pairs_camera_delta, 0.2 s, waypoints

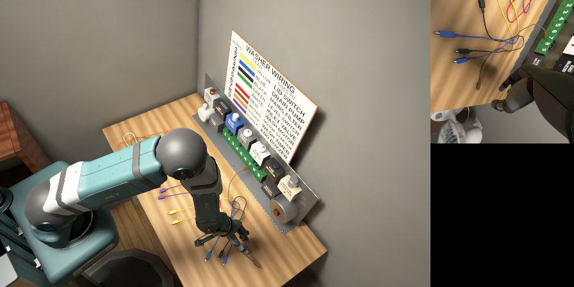R 107 355 992, 56 80 19, 21 -37 91, 15, tips 15 26 124, 15 68 125, 6 44 74. Base. Camera 1134, 7 -59 -80

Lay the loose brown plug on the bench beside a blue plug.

position x=+15 y=-1 z=-5 rotation rx=+9.6 ry=+12.3 rz=+5.4 grip=-1 thumb thumb_x=+0 thumb_y=+0 thumb_z=-1 index index_x=+0 index_y=+0 index_z=+0 middle middle_x=-1 middle_y=+0 middle_z=+0 | base forward=+0 left=+0 turn_left=+0.0
